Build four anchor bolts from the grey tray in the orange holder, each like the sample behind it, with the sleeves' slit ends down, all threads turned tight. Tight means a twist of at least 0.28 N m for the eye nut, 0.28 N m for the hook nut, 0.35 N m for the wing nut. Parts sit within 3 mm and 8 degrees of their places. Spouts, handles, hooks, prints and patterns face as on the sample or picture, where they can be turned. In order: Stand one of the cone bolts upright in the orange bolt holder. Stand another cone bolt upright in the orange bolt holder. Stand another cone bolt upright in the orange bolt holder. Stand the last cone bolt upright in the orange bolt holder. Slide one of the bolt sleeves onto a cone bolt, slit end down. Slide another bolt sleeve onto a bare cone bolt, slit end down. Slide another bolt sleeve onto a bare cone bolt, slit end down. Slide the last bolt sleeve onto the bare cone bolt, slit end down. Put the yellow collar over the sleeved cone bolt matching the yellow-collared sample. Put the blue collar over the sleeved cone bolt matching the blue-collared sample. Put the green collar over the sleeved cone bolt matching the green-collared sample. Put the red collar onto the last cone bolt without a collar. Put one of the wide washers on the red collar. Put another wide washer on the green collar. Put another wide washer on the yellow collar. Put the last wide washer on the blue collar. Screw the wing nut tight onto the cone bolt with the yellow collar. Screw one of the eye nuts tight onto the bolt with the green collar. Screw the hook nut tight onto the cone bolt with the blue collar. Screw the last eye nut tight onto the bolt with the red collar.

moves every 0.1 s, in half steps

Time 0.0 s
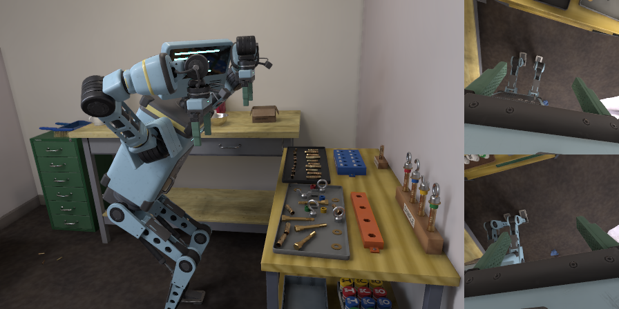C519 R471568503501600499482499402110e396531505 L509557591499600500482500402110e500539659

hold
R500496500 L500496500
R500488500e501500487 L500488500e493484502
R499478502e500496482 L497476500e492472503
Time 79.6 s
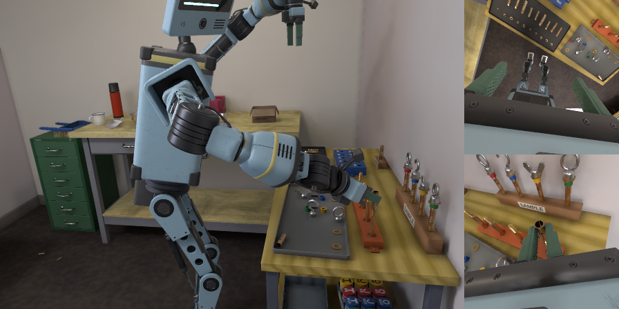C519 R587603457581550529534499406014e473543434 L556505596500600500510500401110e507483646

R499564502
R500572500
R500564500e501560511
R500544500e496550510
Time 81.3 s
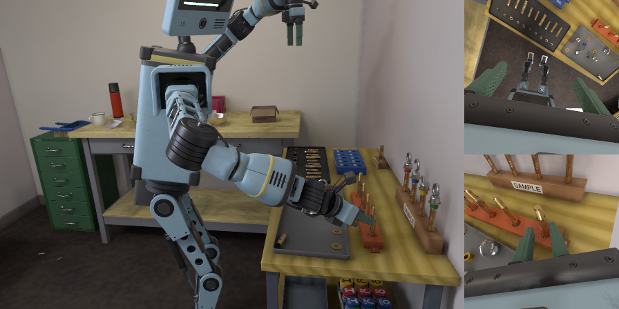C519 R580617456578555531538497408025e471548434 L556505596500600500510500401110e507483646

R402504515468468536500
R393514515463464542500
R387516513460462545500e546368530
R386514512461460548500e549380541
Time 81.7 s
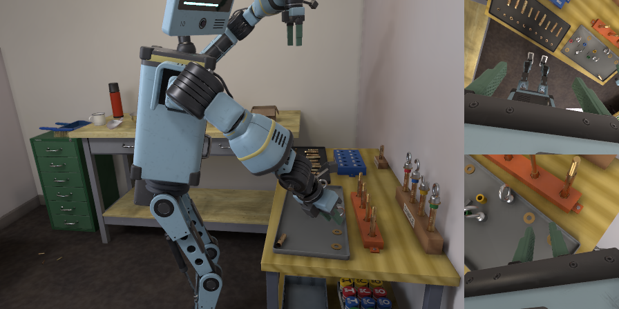C519 R559619459551581528562489422025e477519437 L556505596500600500510500401110e507483646

R384512507461462548500e565390557
R386510506460462545500e583396575
R394510505463464542500
R411506504467470538500
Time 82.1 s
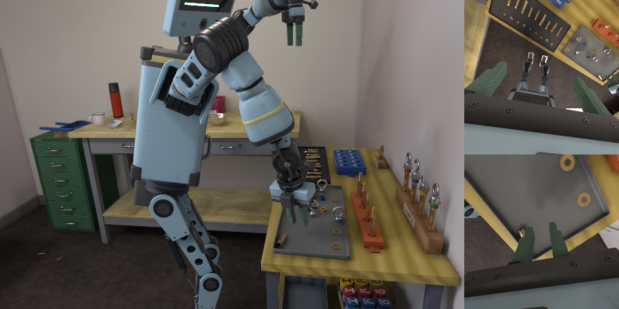C519 R535621460516598511583493445025e493498452 L556505596500600500510500401110e507483646

R434504503475478529500
R459502501485486517500
R480500498493494508500
hold
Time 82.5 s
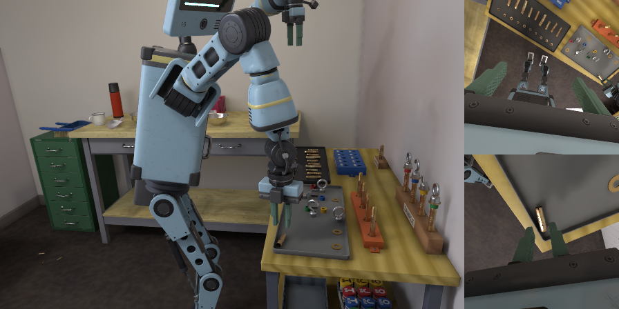C519 R525622461501600499590499456025e505492464 L556505596500600500510500401110e507483646

hold
hold
R501514498500500500484
R500528500
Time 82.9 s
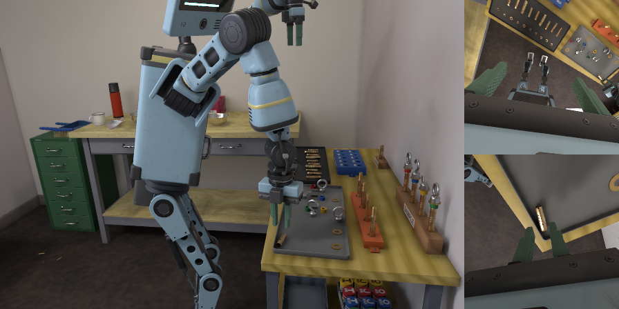C519 R525623461501600499590499456025e506493464 L556505596500600500510500401110e507483646

R498542499
R501544498
R500536500
R500524500
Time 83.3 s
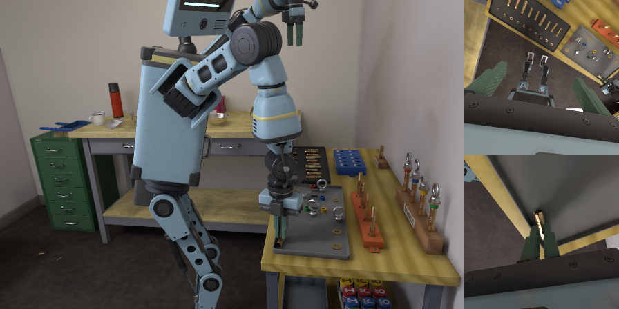C519 R525631461501600499590499456008e512500465 L556505596500600500510500401110e507483646

R500512500500500500500
hold
hold
hold
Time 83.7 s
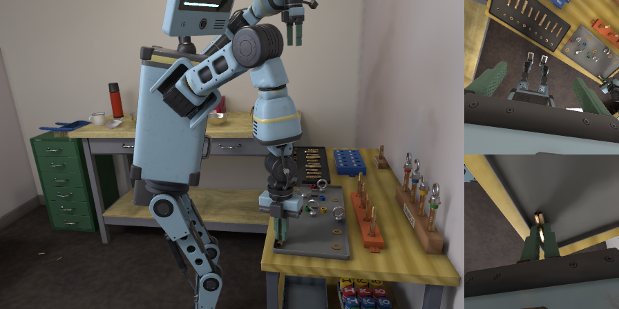C519 R525632461501600499590499456008e513501465 L556505596500600500510500401110e507483646

R507504498
R514504496
R520504496
R520506496
